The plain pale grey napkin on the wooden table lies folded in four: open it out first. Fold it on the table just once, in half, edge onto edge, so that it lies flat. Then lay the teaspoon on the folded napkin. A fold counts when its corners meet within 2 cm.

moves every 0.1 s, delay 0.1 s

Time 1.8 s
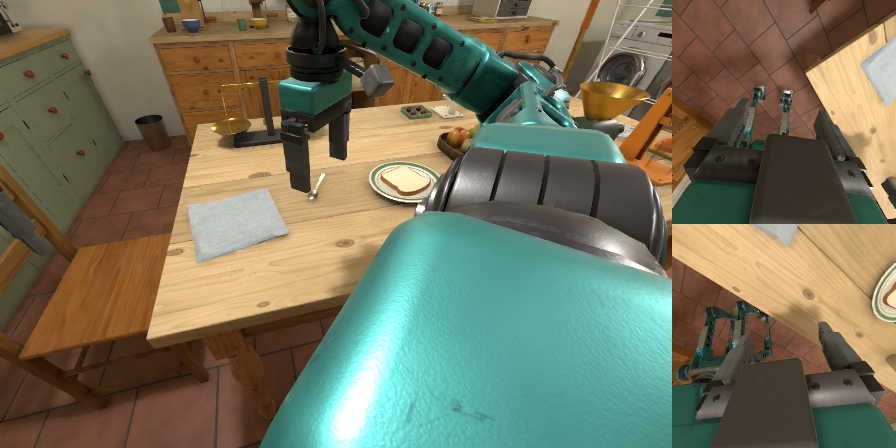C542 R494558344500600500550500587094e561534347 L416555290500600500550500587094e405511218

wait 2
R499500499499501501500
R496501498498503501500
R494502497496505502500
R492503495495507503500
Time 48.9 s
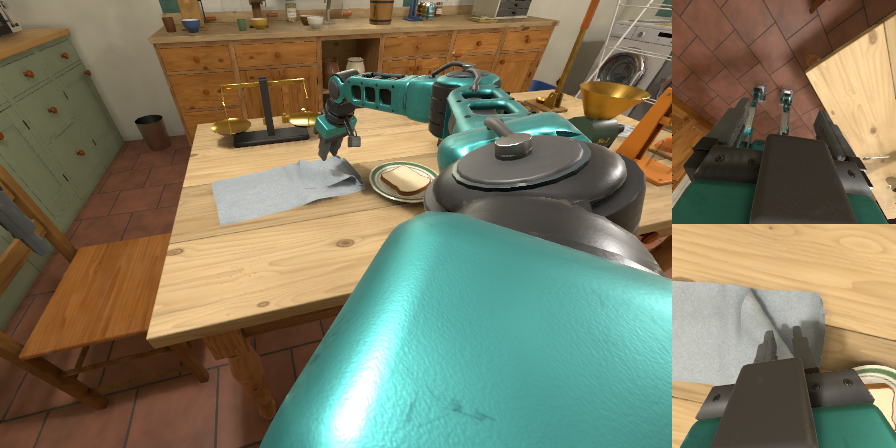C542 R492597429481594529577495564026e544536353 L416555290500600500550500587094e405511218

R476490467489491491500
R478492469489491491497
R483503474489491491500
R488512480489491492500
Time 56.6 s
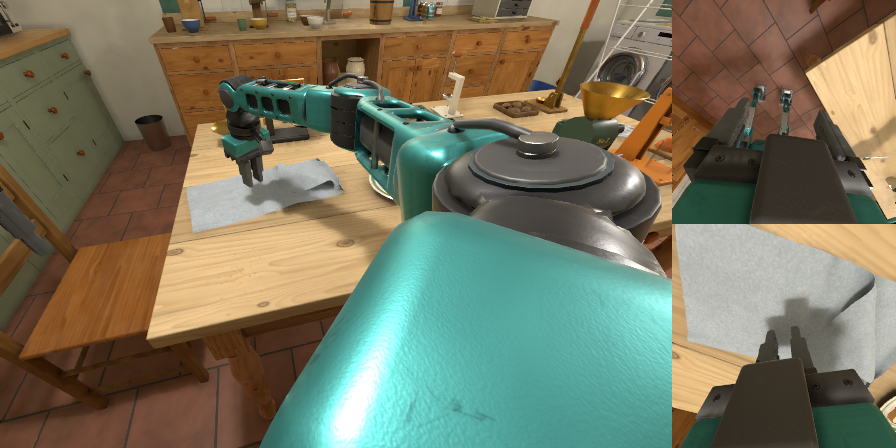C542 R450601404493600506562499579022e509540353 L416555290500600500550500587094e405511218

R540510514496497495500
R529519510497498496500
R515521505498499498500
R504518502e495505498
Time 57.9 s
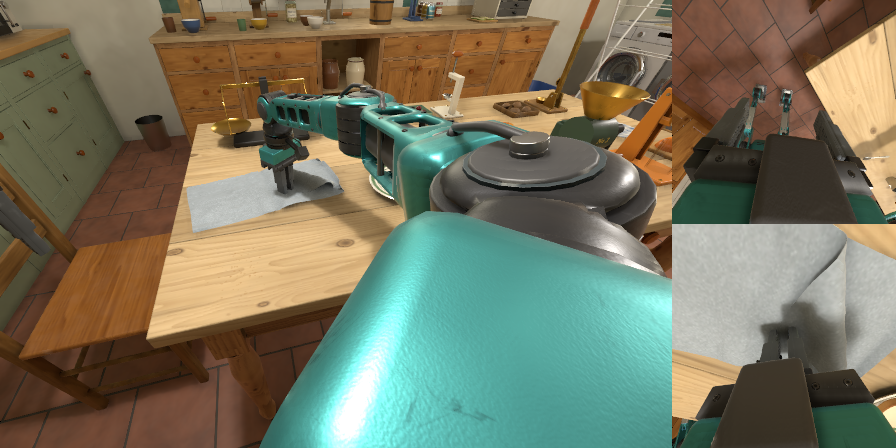C542 R466612410500600500558500581014e511543353 L416555290500600500550500587094e405511218

R500501500500500500495
hold
hold
hold
R500501500500500500495
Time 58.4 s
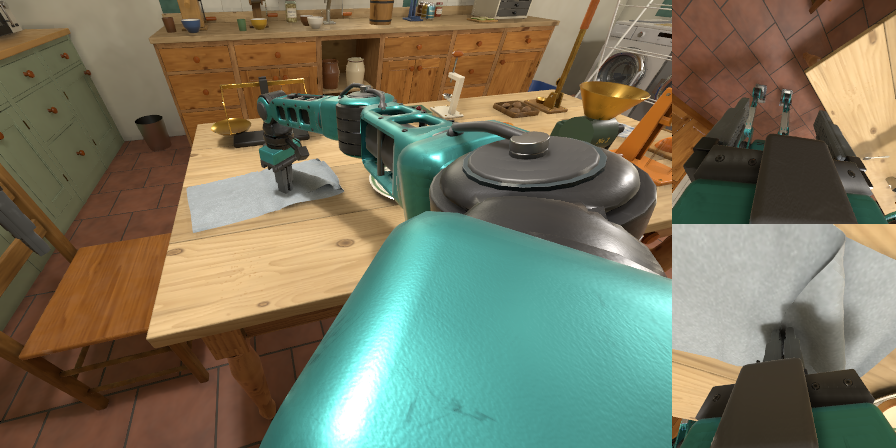C542 R466612410500600500558500581008e511543353 L416555290500600500550500587094e405511218

hold
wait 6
R500500500
R500496498
R501491496
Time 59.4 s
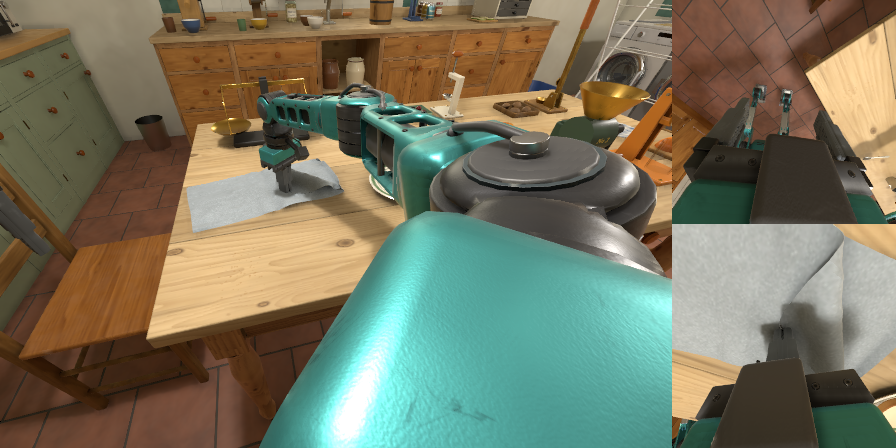C542 R466612410500600500558500581002e512543353 L416555290500600500550500587094e405511218

R502485493
R502482490
R502485490
R501490492
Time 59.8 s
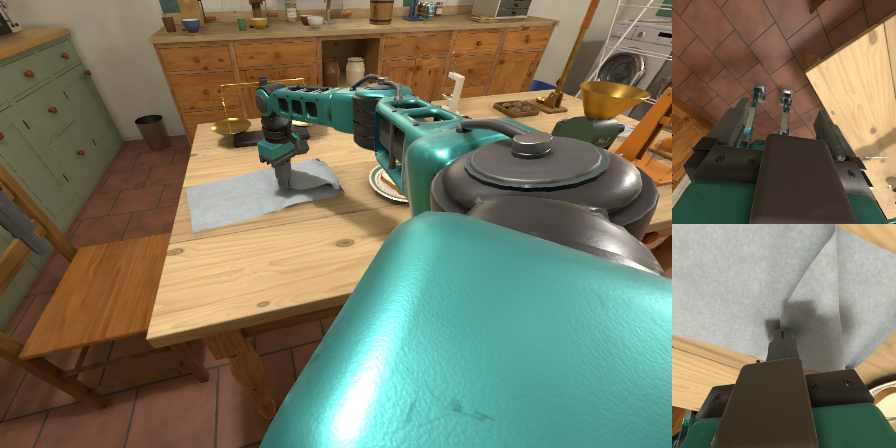C542 R467606407500600500558500581002e518541354 L416555290500600500550500587094e405511218

hold
R500499499
hold
hold
R501497492500495500500
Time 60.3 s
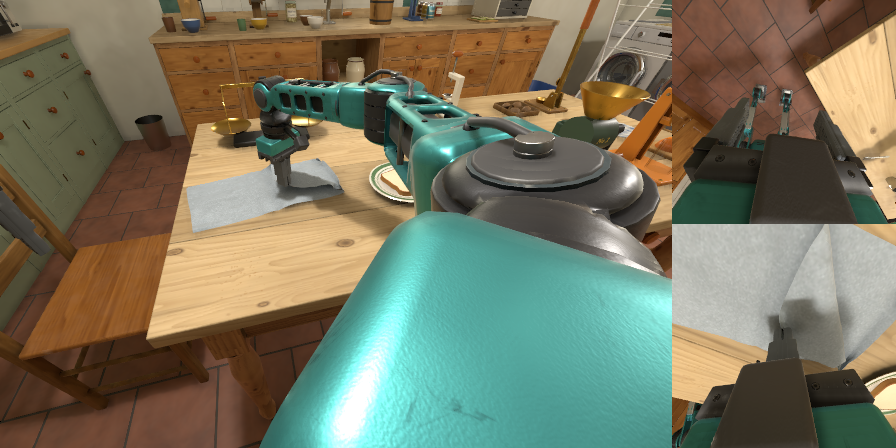C542 R467604405500600500558500581002e521539355 L416555290500600500550500587094e405511218

R503494483500489500500
R505492476500485500500
R506492472500483500500
R508493472499482499500
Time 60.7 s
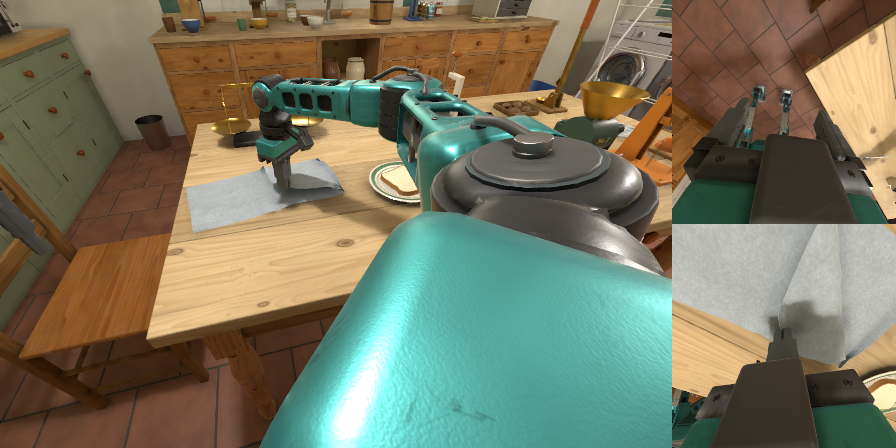C542 R469601396500600501543500590002e531538355 L416555290500600500550500587094e405511218

R509494473499482499500
R511496473500482500500
R514498474500482500500
R517501476499482500500
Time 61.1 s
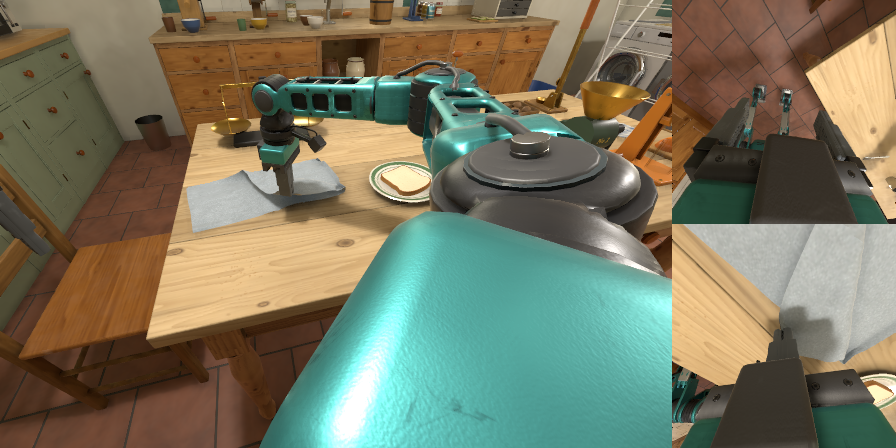C542 R473599384500600501516499599002e541536354 L416555290500600500550500587094e405511218

R519503478499482500500
R522504479500482500500
R523504480500482500500
R524504481499482500500
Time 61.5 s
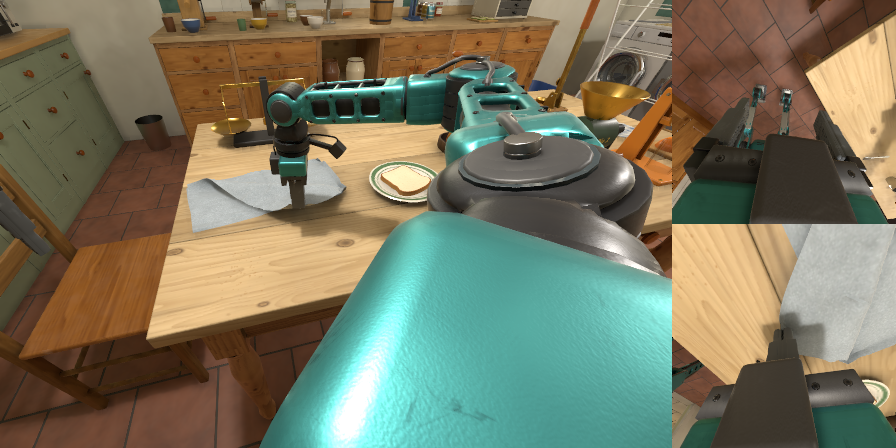C542 R481599375500600501492499600002e550534352 L416555290500600500550500587094e405511218

R525504482499482500500
R527505483500482500500
R528505485500482500500
R529505487500482499500
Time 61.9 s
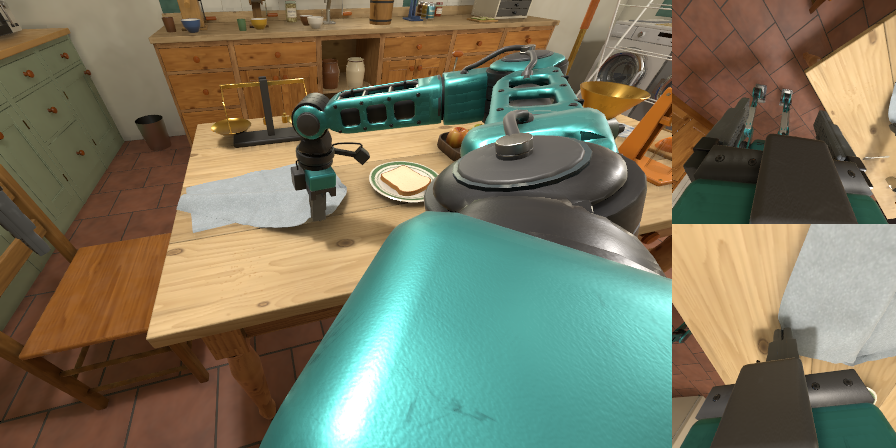C542 R494602366500600500461499592002e564528345 L416555290500600500550500587094e405511218

R529505489500482499500
R531505492499482500500e523492484
R533505495499482500500
R533506497500482500500
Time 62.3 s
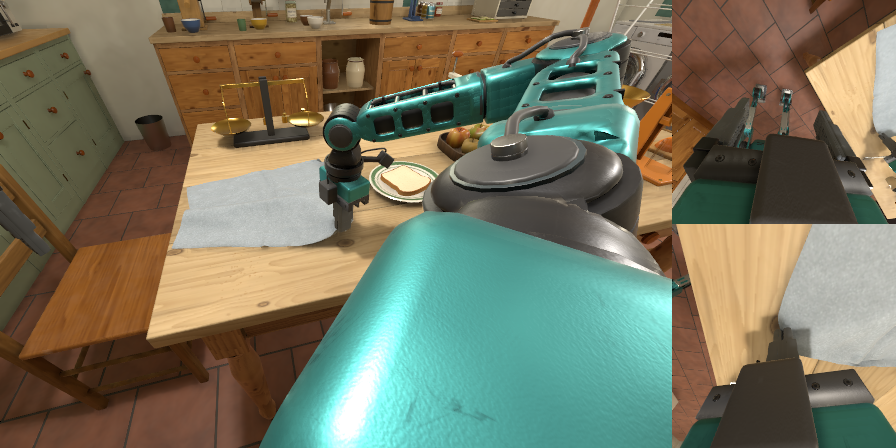C542 R508604362500600500437500578002e574524338 L416555290500600500550500587094e405511218

R533506497500482500500
R527504498500485500500
R519503499500490500500
R510502500500495500500
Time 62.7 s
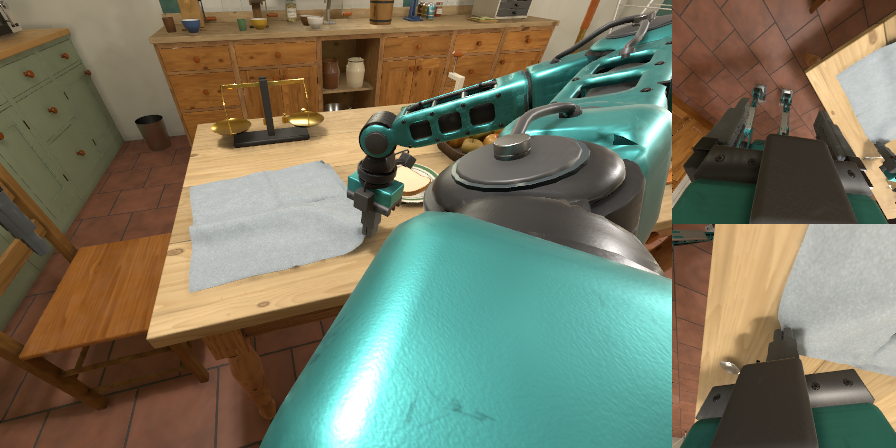C542 R520606361500600500420500560002e581520331 L416555290500600500550500587094e405511218

hold
hold
hold
hold
R504504497500497500500
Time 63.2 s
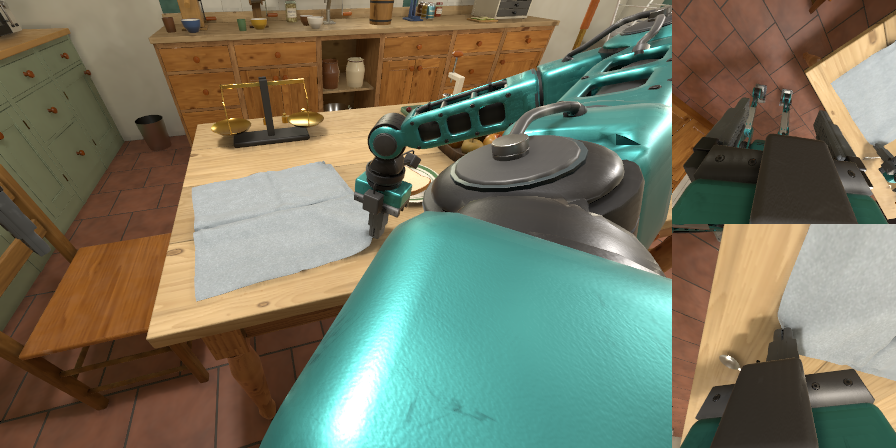C542 R522607361500600500418500558002e581519331 L416555290500600500550500587094e405511218

R509509495500494500500
R511510495500494500500
R509508495500495500514
R505505497
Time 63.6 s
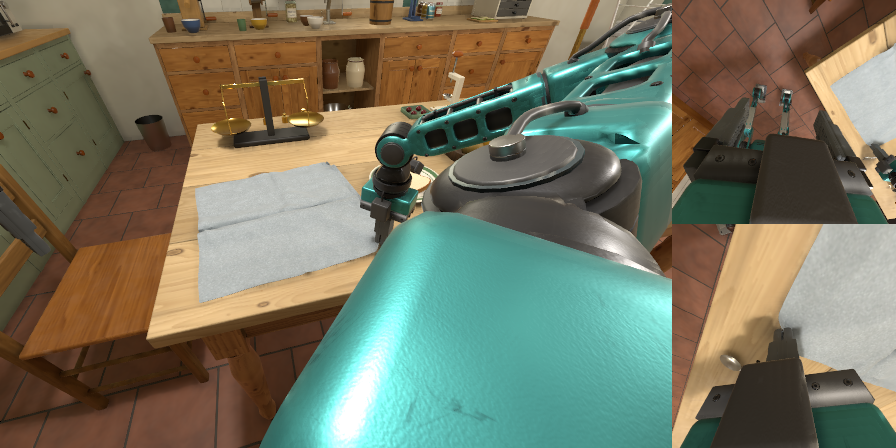C542 R526610358500600500414500551002e582518329 L416555290500600500550500587094e405511218

hold
hold
hold
hold
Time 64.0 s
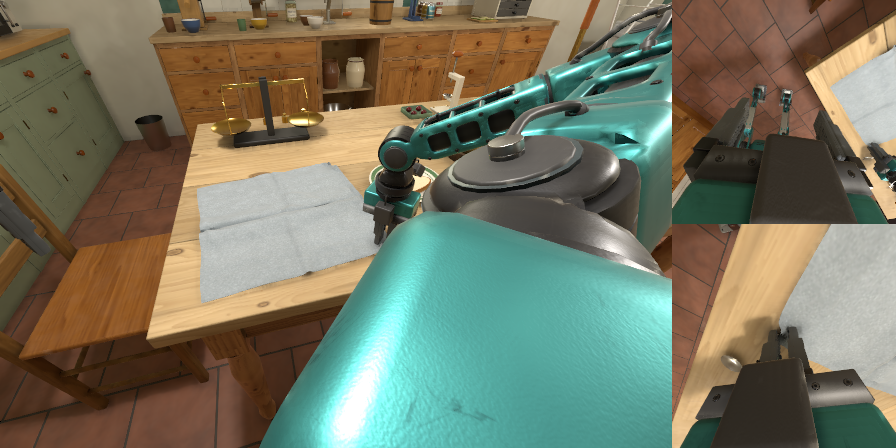C542 R526611358500600500414500550016e582518329 L416555290500600500550500587094e405511218

R500500500500500500515
hold
hold
hold
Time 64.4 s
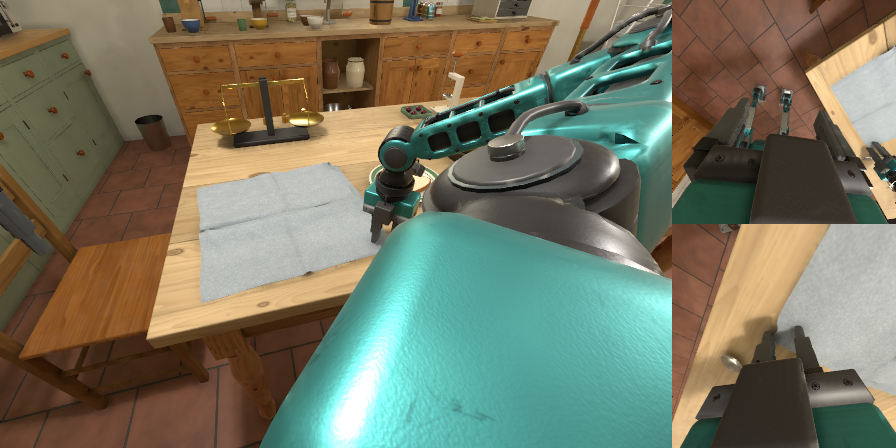C542 R526611358500600500414500550031e582518329 L416555290500600500550500587094e405511218

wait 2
R501500500
R504502498
R507503496
R509502494
R510502494
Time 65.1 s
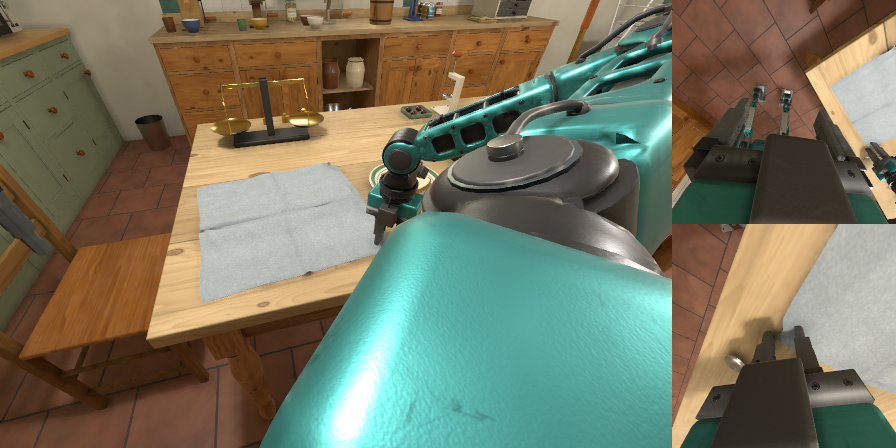C542 R529612357500600500414500550031e584517328 L416555290500600500550500587094e405511218

R508503495
R504504498
R501503499
hold
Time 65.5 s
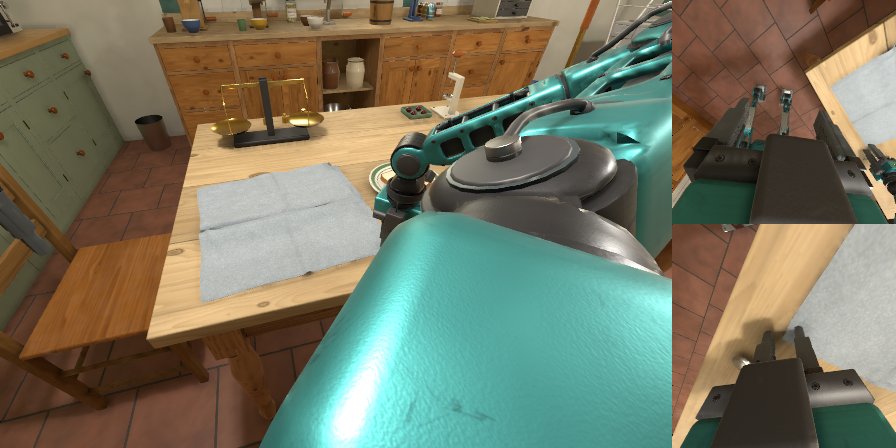C542 R531612356499600500414499550031e585516326 L416555290500600500550500587094e405511218

R501503500500500499500
hold
hold
R500495500499504501500e504502495
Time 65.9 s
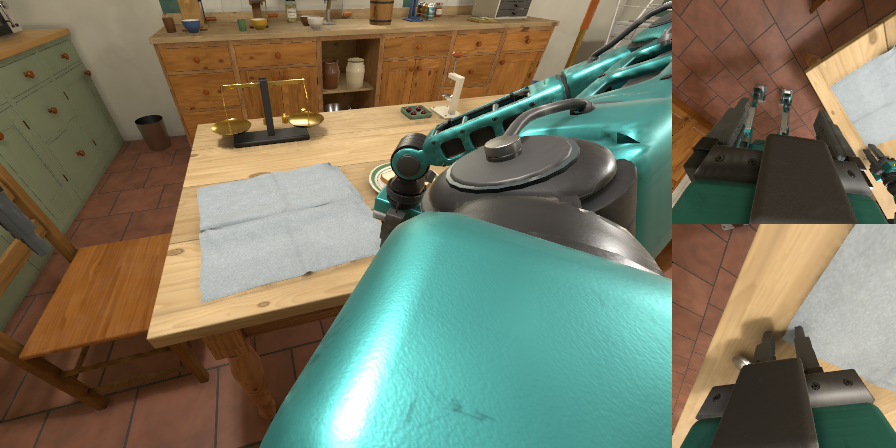C542 R531612356500600501414499550031e585516326 L416555290500600500550500587094e405511218

R499487502499509503500
R495482509500514505500
R491482515500516506500
R488488522500517506500
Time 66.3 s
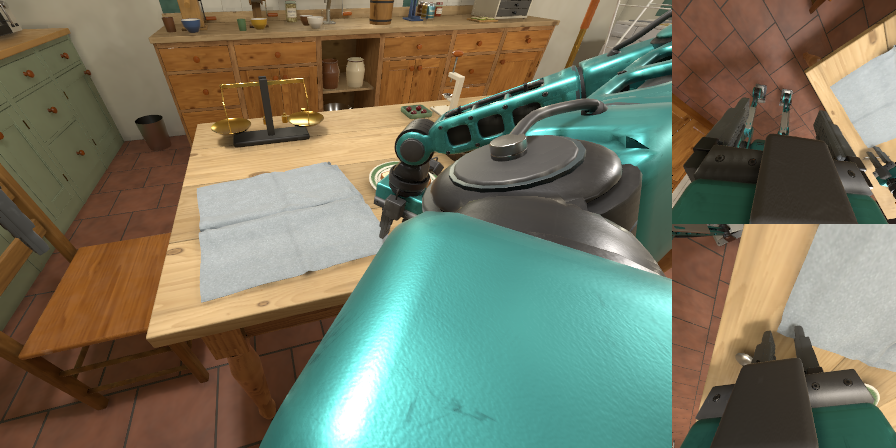C542 R530606358494600501423495563031e587515323 L416555290500600500550500587094e405511218

R486493527500517506497
R484495529500516506500
R484495530500516506497
R485495530500517506500
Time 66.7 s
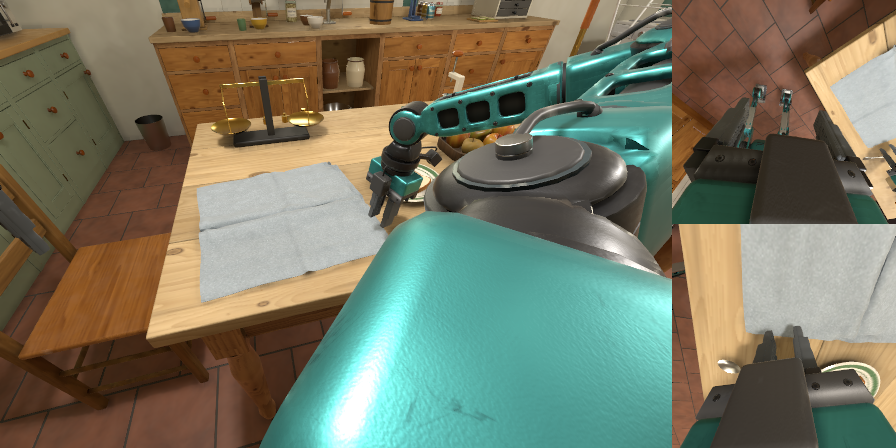C542 R523603370485599503442489581028e585518326 L416555290500600500550500587094e405511218

R485495530500517507500
R485495530500517507500
R484495530500517506500
R484495530500516506500
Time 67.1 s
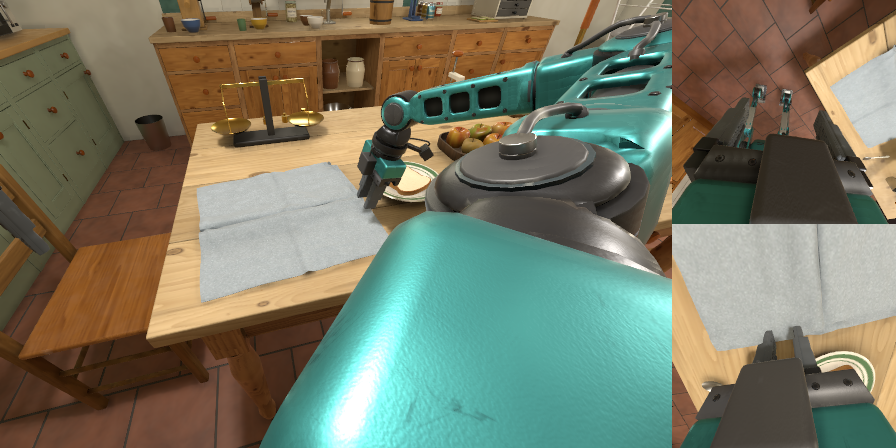C542 R516600385476597508470485594028e579522333 L416555290500600500550500587094e405511218

R485495530500516506500
R486495530500517506500
R485495531501517506500
R485494531501517506500
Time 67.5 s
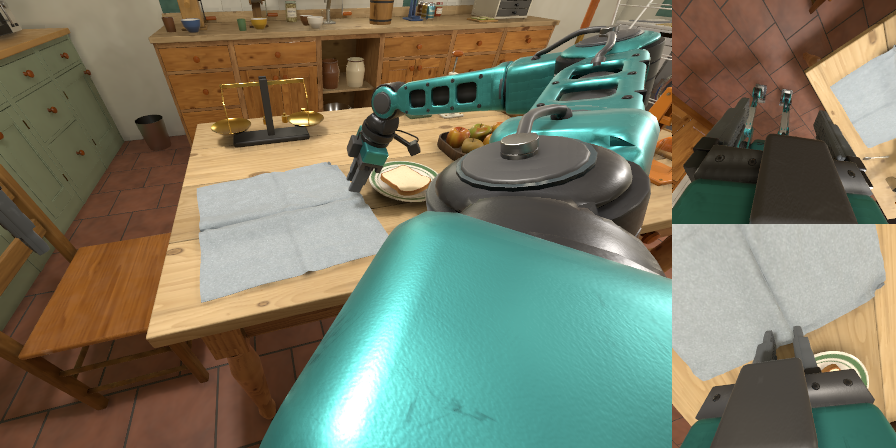C542 R509598399470594515497483598028e573525339 L416555290500600500550500587094e405511218

R486494530500517506500
R486495530500517506500
R485495531500517507500
R485495531500516507500
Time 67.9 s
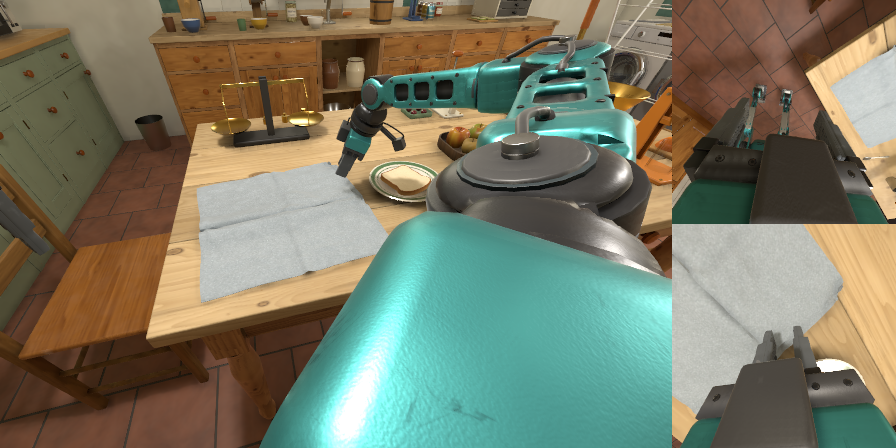C542 R502596413466591523525485596028e566528344 L416555290500600500550500587094e405511218

R486495530501516506497
R486494530501517506500
R486494531500517506500
R486495531500517506500
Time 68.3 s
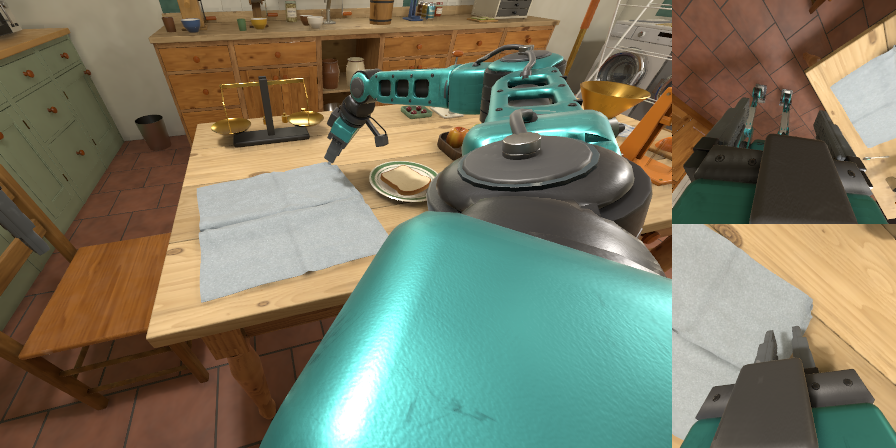C542 R496593427465588532550488586025e557531349 L416555290500600500550500587094e405511218

R486496530500517506500
R488497529500517506500e473502510
R489500527501517506500e474503507
R491506521501517506500e480506504
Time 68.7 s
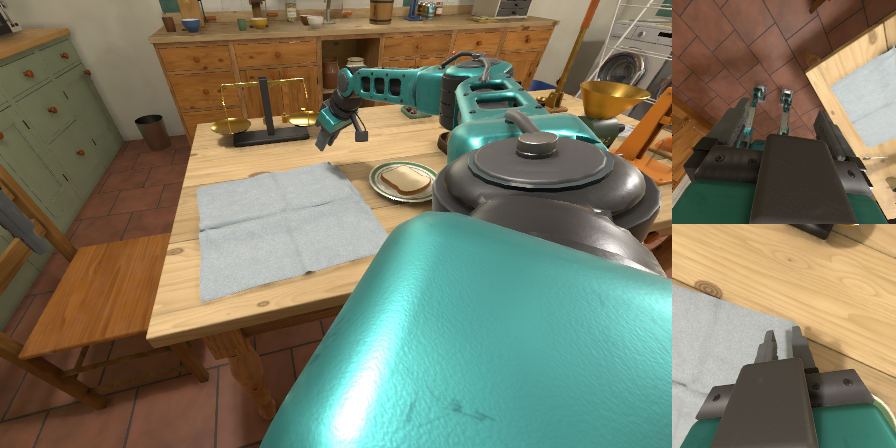C542 R491592438466585540569493572025e547533352 L416555290500600500550500587094e405511218

R495515514500516506500
R497516509500513505500
R499515503500509503500
R500509501
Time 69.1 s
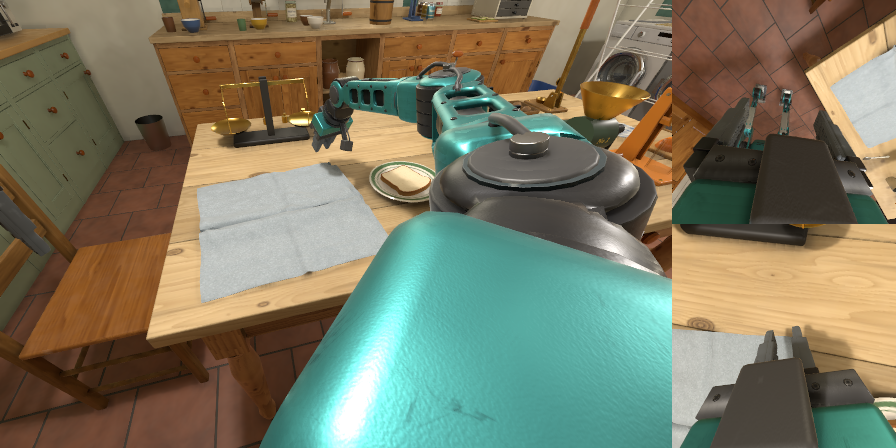C542 R489599444469582548584500554025e540537354 L416555290500600500550500587094e405511218

R501502500500501500500
hold
R500500500
hold
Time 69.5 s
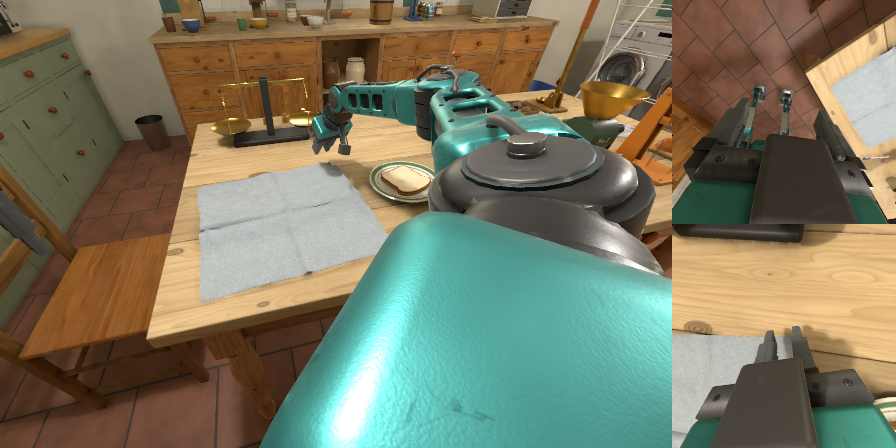C542 R489599444470582548585500553025e540537354 L416555290500600500550500587094e405511218

R501502500
R506508500
R510516501500499500500
R510520501500498500500
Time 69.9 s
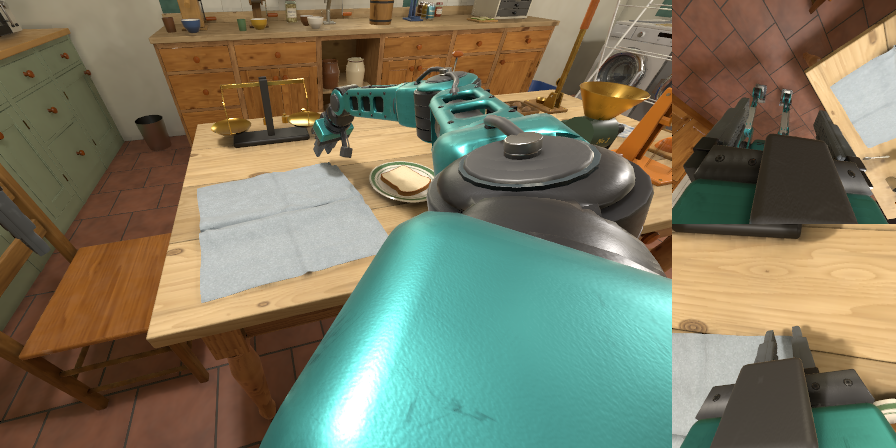C542 R491603444469582548584500554025e540539354 L416555290500600500550500587094e405511218

R507519500500498500500
R504515500
R502511500
hold
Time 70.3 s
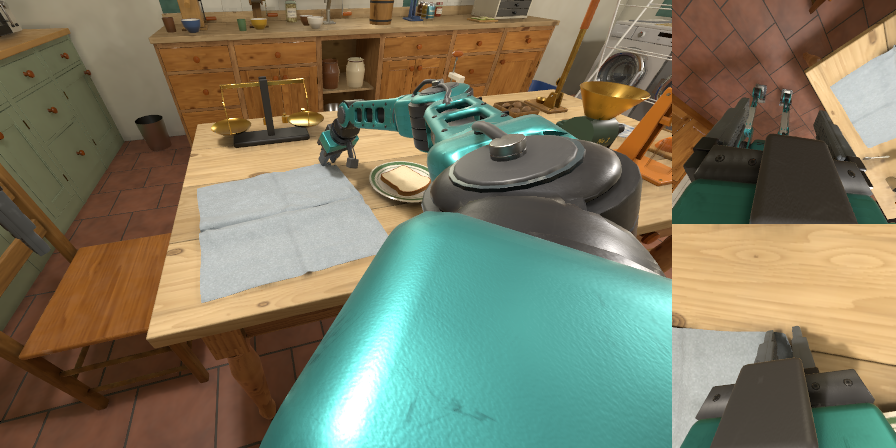C542 R493610444469582547583500555025e539541354 L416555290500600500550500587094e405511218

R500501500
hold
hold
R500500500500500500492
hold
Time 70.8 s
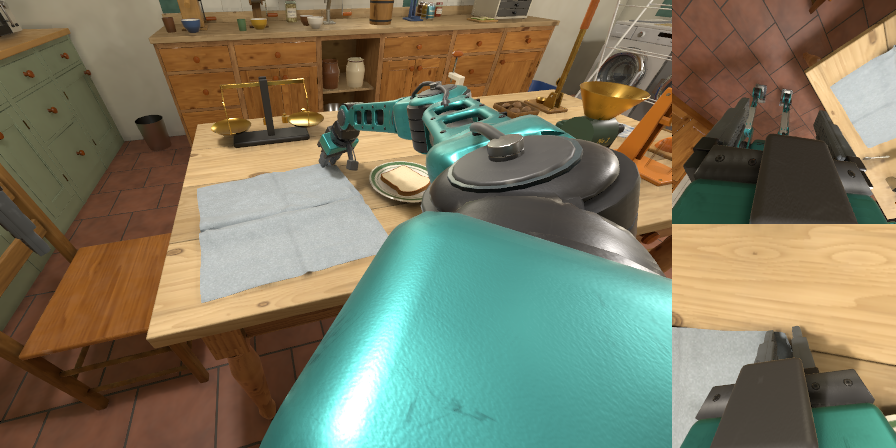C542 R493610444469582547583500555025e538542354 L416555290500600500550500587094e405511218

hold
hold
R501500500500500500492
hold
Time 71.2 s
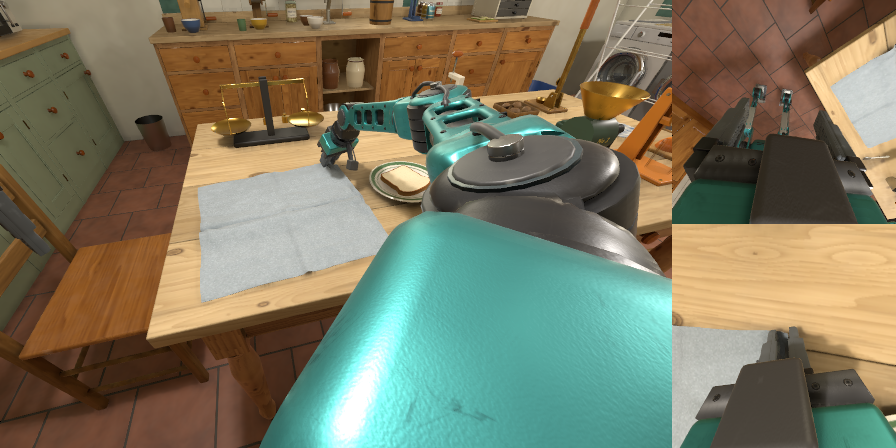C542 R493610444468582547583500555008e538542354 L416555290500600500550500587094e405511218

hold
hold
R500501500500500500495
hold
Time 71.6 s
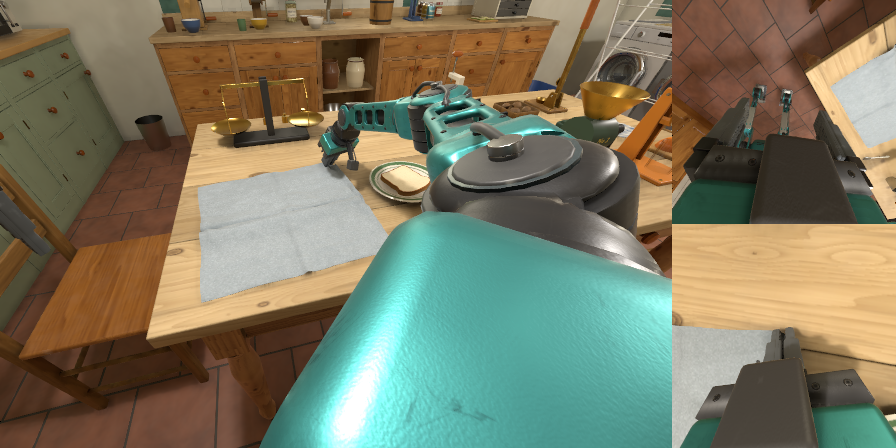C542 R493610444468582547583500555002e538542354 L416555290500600500550500587094e405511218

hold
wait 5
R499498499
R498493498
R496487495
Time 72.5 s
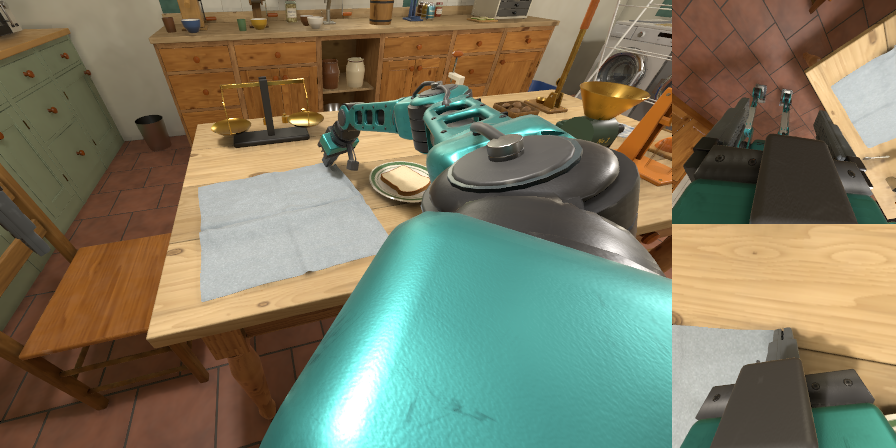C542 R493610444468582547583500555002e539542354 L416555290500600500550500587094e405511218

R495482492
R496483491
R496488492
R497493495
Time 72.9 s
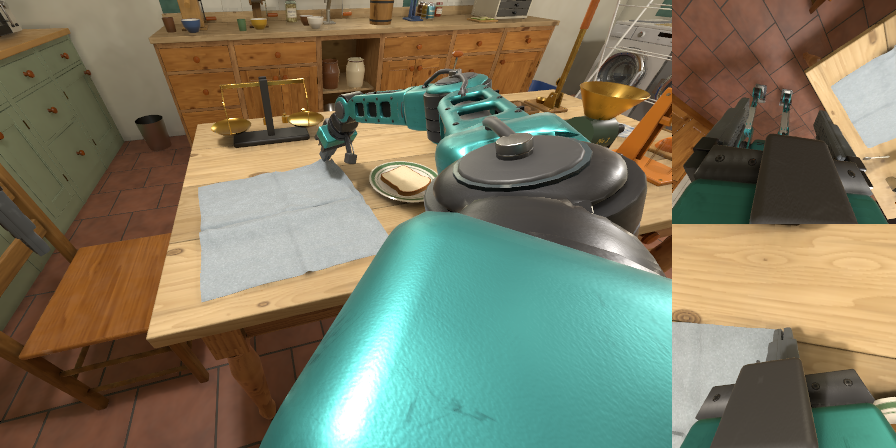C542 R491603440469582548583500555002e545537353 L416555290500600500550500587094e405511218

hold
R499500499
hold
hold
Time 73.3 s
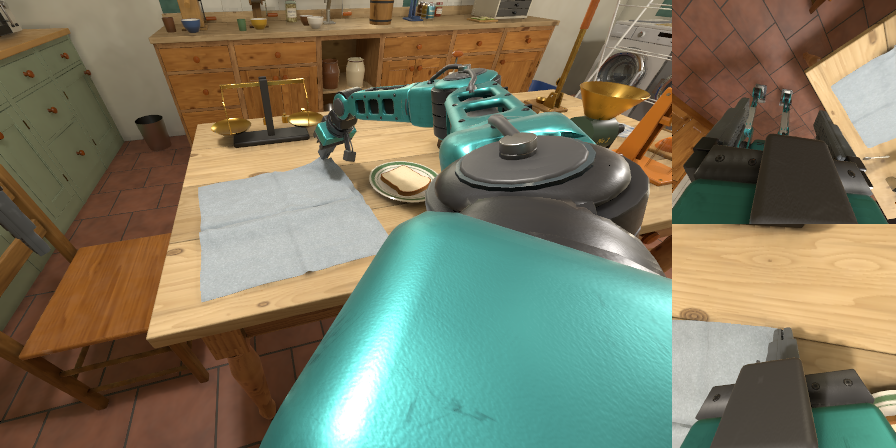C542 R491602439468582547583500555002e545537353 L416555290500600500550500587094e405511218

hold
R495497494500496499500
R488493486500492497500
R482489477500488495500
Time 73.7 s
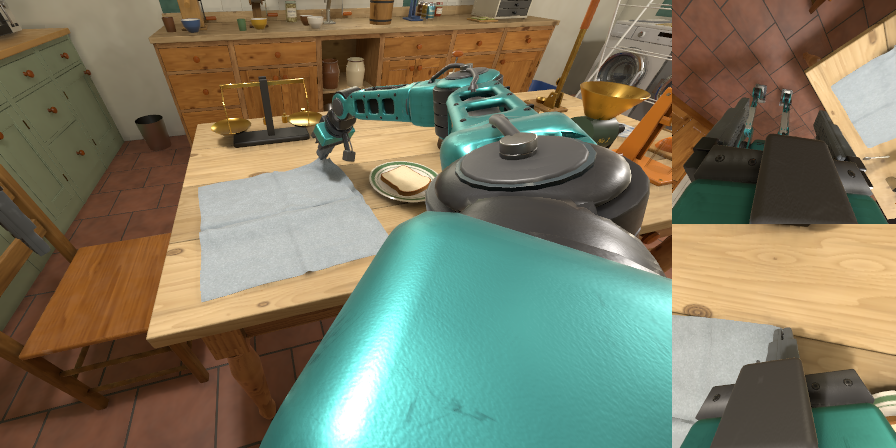C542 R489601437468583546581499559002e546536353 L416555290500600500550500587094e405511218

R478487470500484494500
R477488467500483494500
R480491466499483493500
R483495464499483493500
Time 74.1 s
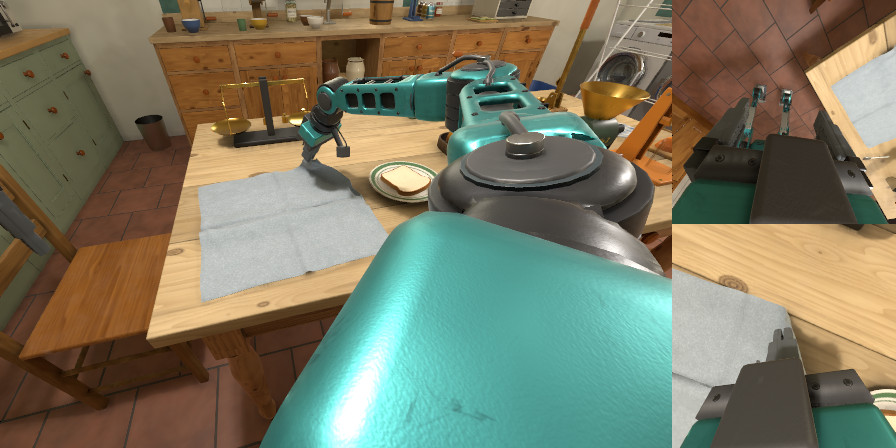C542 R479595422465586537562491578002e550534352 L416555290500600500550500587094e405511218

R486498463499483493500
R490499462499482493500
R493501461499482493500
R498502461500483494500
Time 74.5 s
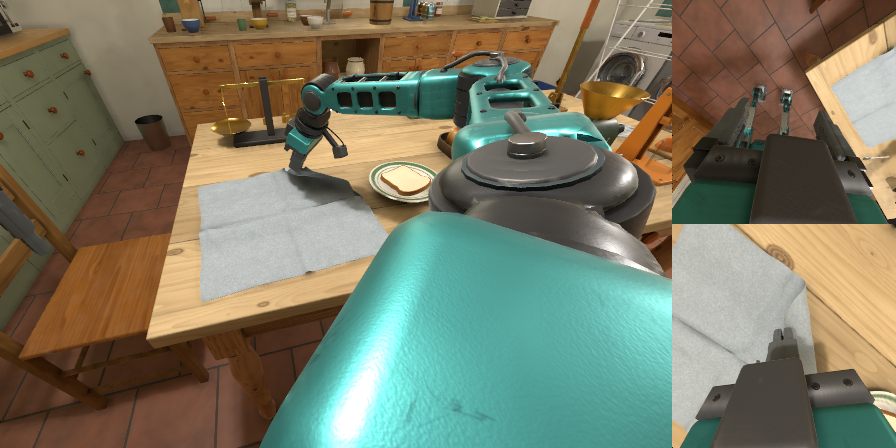C542 R474595407466590528540487591002e552533351 L416555290500600500550500587094e405511218

R502503461500483494500
R506503461499483493500
R509504462499483493500
R513504464499483493500
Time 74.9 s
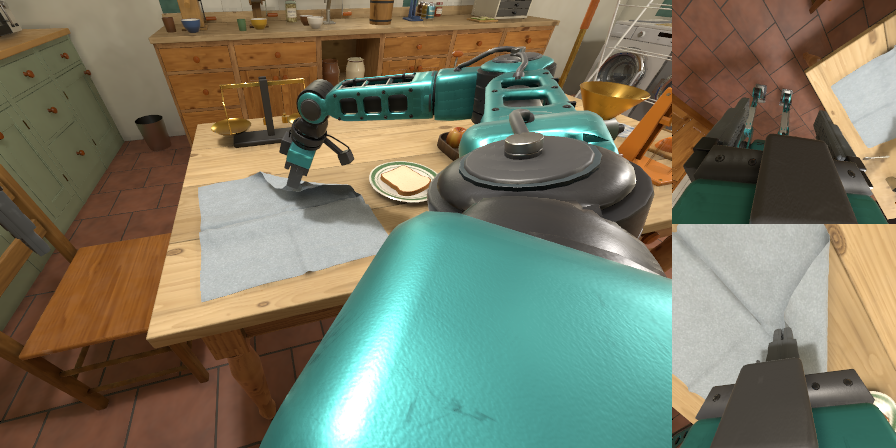C542 R476596390469593519514484598002e557531349 L416555290500600500550500587094e405511218

R517505465499483493500
R521506466499482493500
R524506468499482493500e517497490 Le500500501
R526506471499483493500e518498489
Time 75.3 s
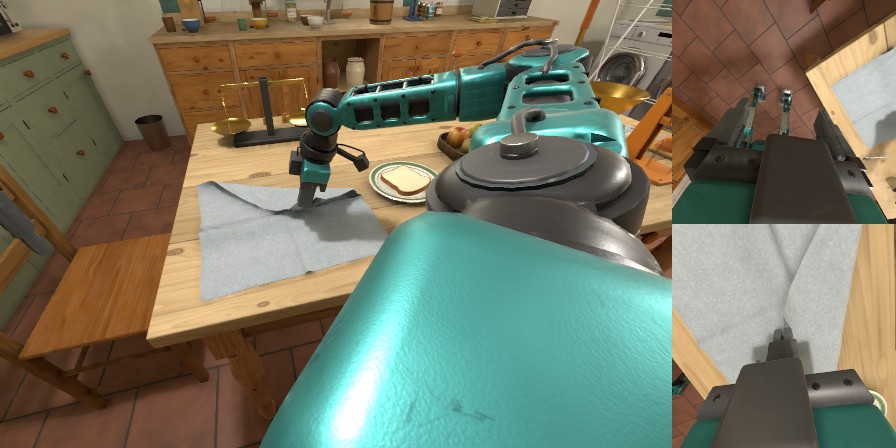C542 R484598374476596511485485598002e564528345 L416555290500600500550500587094e405511218

R528506474499483493500
R533507476499483493500
R535507478500483493500
R535507482500484493500
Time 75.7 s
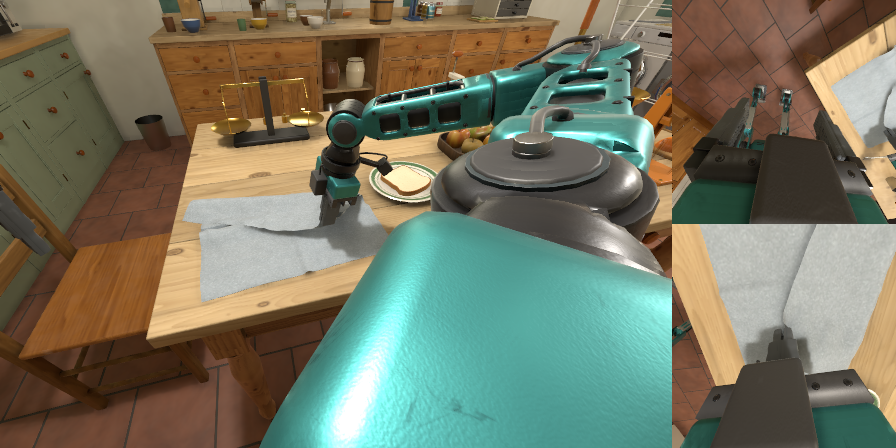C542 R499601361485599504456489589002e575525338 L416555290500600500550500587094e405511218

R536507487499484493500
R537507492499485494500e517494483
R536507495500486494500
R535506498500486495500
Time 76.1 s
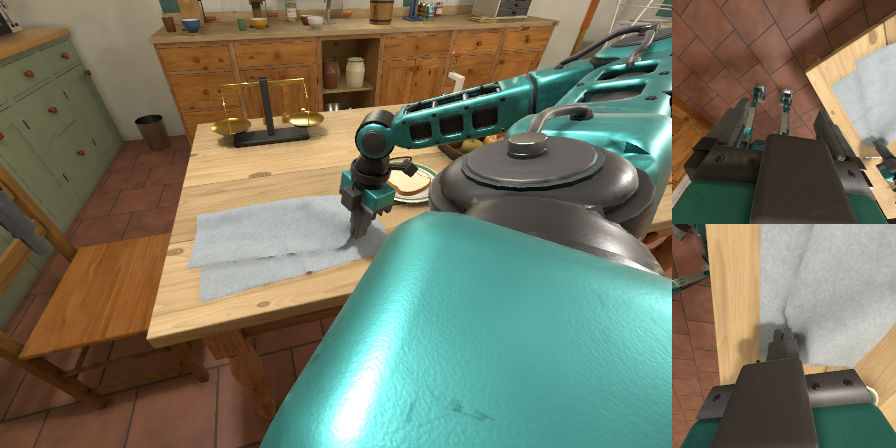C542 R514604357492600501438494578002e581523332 L416555290500600500550500587094e405511218

R535506499500487495500
R528505500500490496500
R519504500500493496500
R509502500500496498500
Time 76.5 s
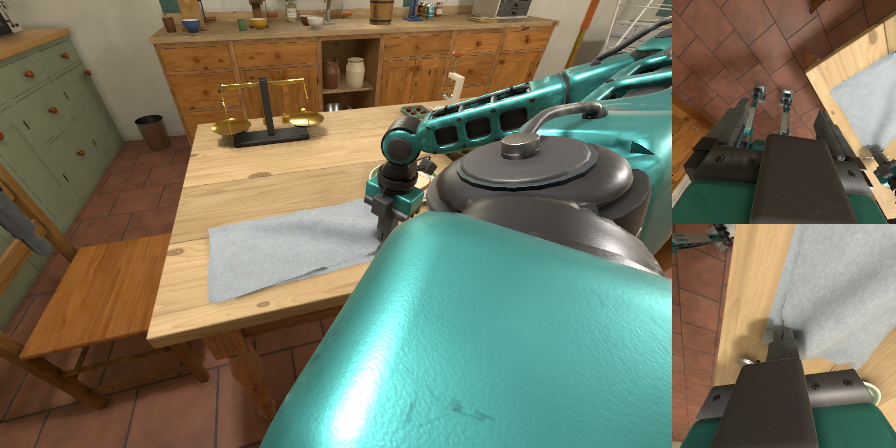C542 R528607357500600500424500565002e586519325 L416555290500600500550500587094e405511218

hold
hold
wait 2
R501501500500493500500
R503503499500486500500
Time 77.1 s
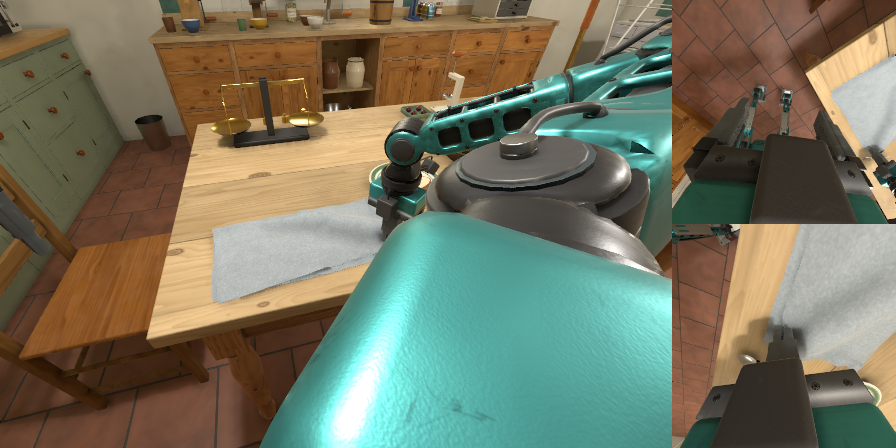C542 R528607357500600500422500563002e586518325 L416555290500600500550500587094e405511218

R504504498500483500500e501501498
R503504497500483500500e503502497
R503504498500484500500
R503504498500484500500
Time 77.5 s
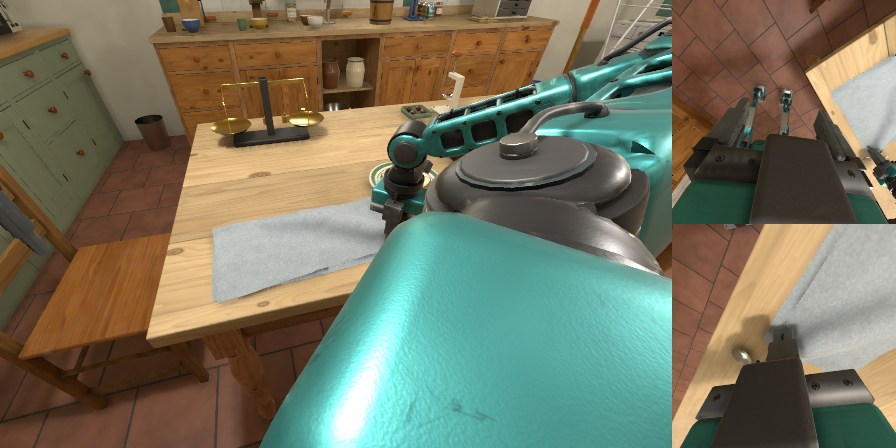C542 R530608356500600500410500544002e587518324 L416555290500600500550500587094e405511218

R503504498500483500500
R503503498500483500500
R503503498500484500500
R503504498500485500500
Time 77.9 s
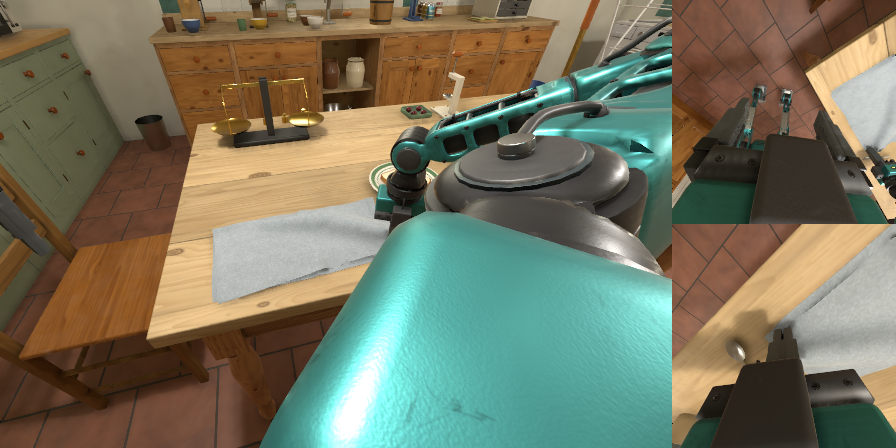C542 R531610355500600500401500517002e587517324 L416555290500600500550500587094e405511218

R502503498500490500500
hold
hold
hold
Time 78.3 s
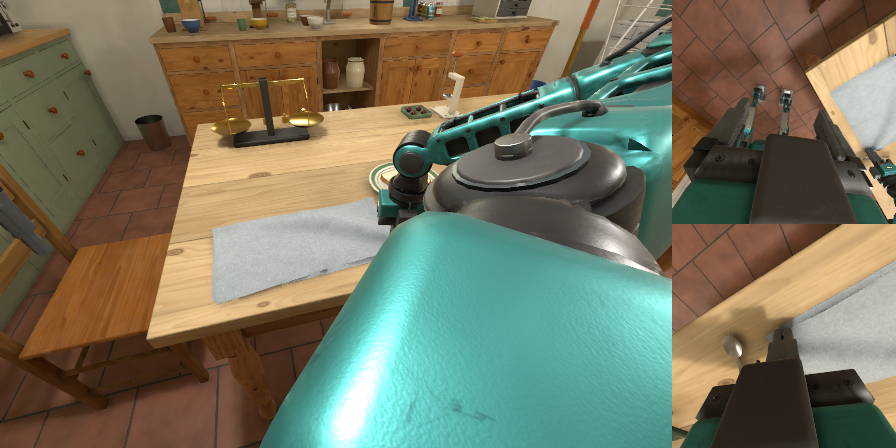C542 R532611354500600500400500505002e587517324 L416555290500600500550500587094e405511218

R501501497
R501502495500500500510
R501501496500500500509
hold
hold
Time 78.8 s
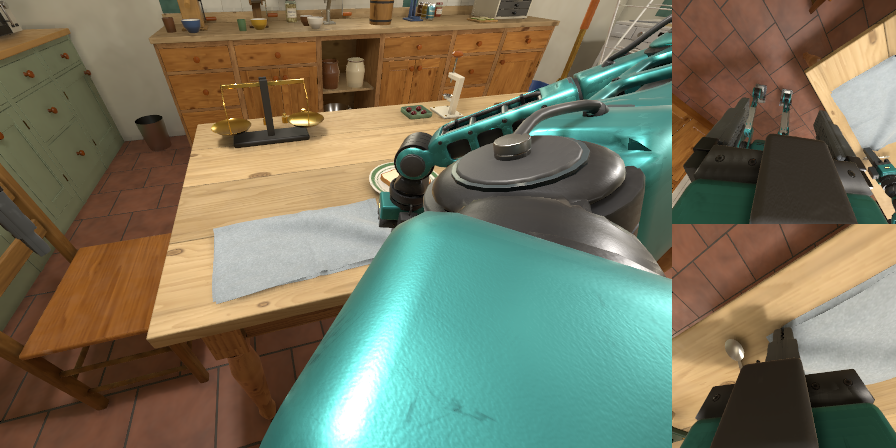C542 R532611353500600500400500505008e587517323 L416555290500600500550500587094e405511218

R500500501500500500510
hold
hold
hold
